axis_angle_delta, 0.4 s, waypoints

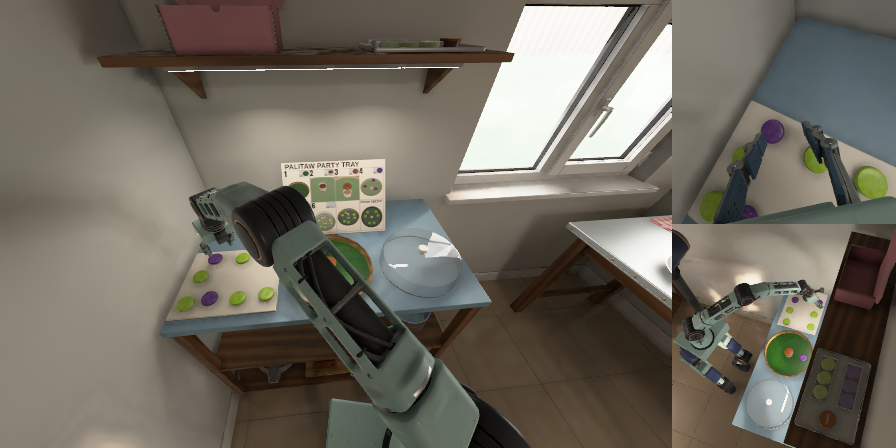R 503 620 81, 27 36 -89, 79 -61 -1, 63. Camera 4 144 672, 74 8 -66, 11 -99 0

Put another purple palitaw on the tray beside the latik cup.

position: -0.8 3.4 -1.6; rotation: 0.21 -0.17 0.96 2.6
